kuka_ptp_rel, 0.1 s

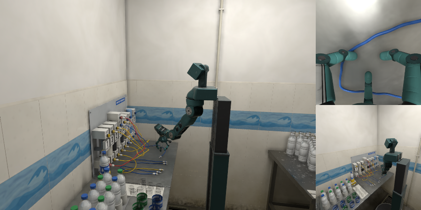R joints 50 35 60 -31 -101 -82, 361 -389 10, 14 7 -99, 88 45 16, 56, tips 0 -36 141, 32 18 141, -32 18 141. Torso joints 707. Base. Camera 187 1473 849, 11 -97 -20, -99 -12 1

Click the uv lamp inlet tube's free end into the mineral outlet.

PTP_REL {A1 0.59, A2 -0.24, A3 0.42, A4 -0.05, A5 0.14, A6 -0.61}
GRIP(56.4)
